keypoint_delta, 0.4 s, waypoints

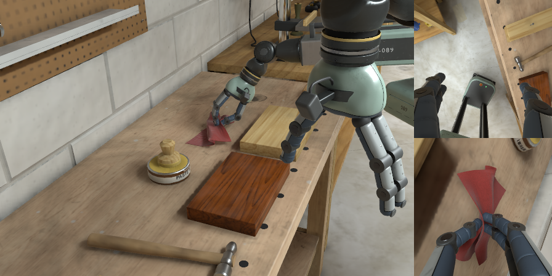R 8 576 1189, -58 81 -7, -81 -58 -9, 0, tips 0 -10 147, 12 7 148, -12 6 149. L 143 300 454, 0 100 0, -67 0 75, 126, tips 0 75 145, 12 -74 147, -12 -74 147. Camera 615, -2 47 88, 100 5 0

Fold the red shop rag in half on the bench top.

R498479489517511510508508513t500517491i500487494m500484492 L500500500
